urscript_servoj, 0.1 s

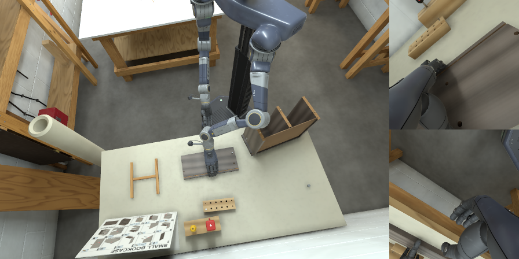R joints -61 -6 10 69 23 -12 155, 363 125 787, 57 82 0, 0 0 -100, 44, tips 15 18 124, 21 77 125, 4 76 125, -13 77 122, -27 79 109. L joints 44 59 -119 63 28 -63 118, 515 339 779, -1 -1 -100, -50 -87 1, 96, tips 15 37 106, 21 -132 105, 4 -132 108, -13 -132 105, -29 -120 89. Torso joints 692. Base. Camera 697 594 2031, -19 -36 -91, -78 62 -8
servoj([-1.0564, -0.0967, 0.1792, 1.2092, 0.3999, -0.2046, 2.7071]) # right
rq_move(139) # right
set_thumb([0.015, 0.018, 0.124]) # right
set_index([0.021, 0.077, 0.125]) # right
set_middle([0.004, 0.076, 0.125]) # right
set_ring([-0.013, 0.077, 0.122]) # right
set_little([-0.027, 0.079, 0.109]) # right
servoj([0.7608, 1.0248, -2.0823, 1.1023, 0.4947, -1.1065, 2.0572]) # left
rq_move(0) # left
set_thumb([0.015, 0.037, 0.106]) # left
set_index([0.021, -0.132, 0.105]) # left
set_middle([0.004, -0.132, 0.108]) # left
set_ring([-0.013, -0.132, 0.105]) # left
set_little([-0.029, -0.120, 0.089]) # left
set_torso([0.692])
set_base([0.000, 0.000, 0.0000])

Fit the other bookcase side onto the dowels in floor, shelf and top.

servoj([-1.0577, -0.0965, 0.1819, 1.2090, 0.4049, -0.2060, 2.7019]) # right
rq_move(138) # right
set_thumb([0.015, 0.017, 0.124]) # right
set_middle([0.004, 0.075, 0.125]) # right
set_little([-0.027, 0.078, 0.109]) # right
servoj([0.7229, 0.9854, -2.0988, 1.1609, 0.4493, -1.1867, 2.1476]) # left
set_thumb([0.015, 0.032, 0.109]) # left
set_index([0.021, -0.127, 0.109]) # left
set_middle([0.004, -0.127, 0.110]) # left
set_ring([-0.013, -0.128, 0.107]) # left
